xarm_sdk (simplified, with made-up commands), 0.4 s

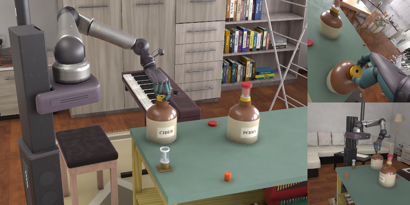R 464 -7 205, 0 0 -100, 22 -97 0, 34, tips 17 22 124, 24 72 125, 6 71 125, -10 43 56, -22 42 51. Base. Camera -495 -1529 927, 48 79 -38, 86 -52 0
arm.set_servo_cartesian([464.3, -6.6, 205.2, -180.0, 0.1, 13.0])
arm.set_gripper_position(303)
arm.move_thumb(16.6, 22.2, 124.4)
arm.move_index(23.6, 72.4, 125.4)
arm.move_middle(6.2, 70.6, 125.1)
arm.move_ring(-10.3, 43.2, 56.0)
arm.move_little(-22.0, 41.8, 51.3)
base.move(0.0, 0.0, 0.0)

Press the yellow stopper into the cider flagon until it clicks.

arm.set_servo_cartesian([463.3, -6.9, 203.1, -179.9, 0.2, 12.9])
arm.set_gripper_position(173)
arm.move_thumb(17.2, 52.2, 113.8)
arm.move_index(21.9, 55.8, 121.0)
arm.move_middle(6.0, 57.5, 121.0)
arm.move_ring(-10.7, 42.8, 55.4)
arm.move_little(-21.5, 41.4, 51.8)
base.move(-0.1, 0.1, 0.0)
